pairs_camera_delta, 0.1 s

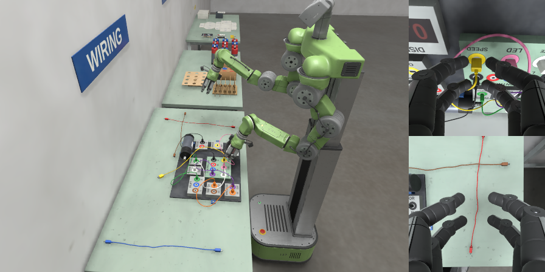R 7 -302 1863, -41 72 56, 8 -59 81, 30, tips 18 -23 147, 18 23 146, -18 23 147, -18 -23 147. L 132 105 1630, -43 70 57, -9 60 -79, 21, tips 18 19 146, 18 -19 147, -18 -15 147, -18 15 146. Base. Camera 1925, 0 -81 -59

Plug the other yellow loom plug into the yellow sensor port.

R: position x=+0 y=+0 z=+0 rotation rx=+0.0 ry=+0.0 rz=-0.1 grip=-1 thumb thumb_x=+0 thumb_y=+1 thumb_z=+0 index index_x=+0 index_y=+0 index_z=+0 middle middle_x=+0 middle_y=+0 middle_z=+0 ring ring_x=+0 ring_y=-1 ring_z=+0 | L: position x=-1 y=-21 z=-16 rotation rx=-0.5 ry=-0.3 rz=-0.4 grip=-4 thumb thumb_x=+0 thumb_y=-2 thumb_z=+0 index index_x=+0 index_y=+2 index_z=+0 middle middle_x=+0 middle_y=+0 middle_z=+0 | base forward=+0 left=+0 turn_left=+0.0
